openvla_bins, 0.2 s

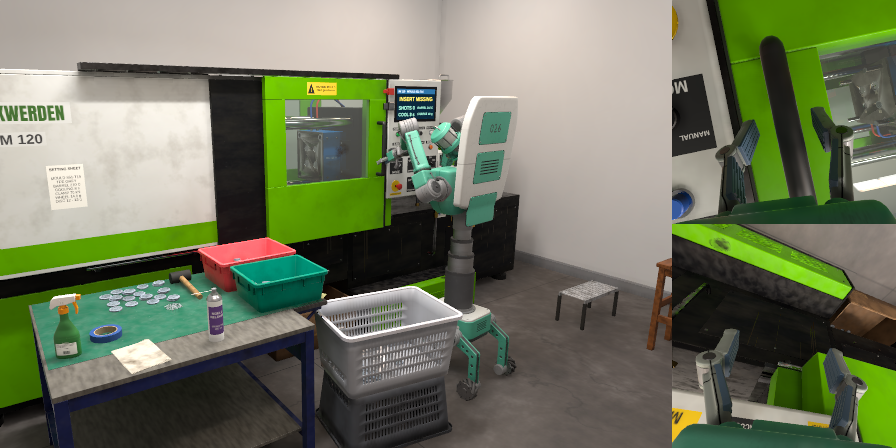R 628 -149 3324, -25 84 49, -75 16 -65, 90. L 292 -387 3204, -58 28 76, -76 14 -63, 60. Base. Camera 1548, 0 -97 -23

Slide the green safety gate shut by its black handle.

128 128 128 128 128 128 198 139 125 126 129 132 127 131 128 128 128
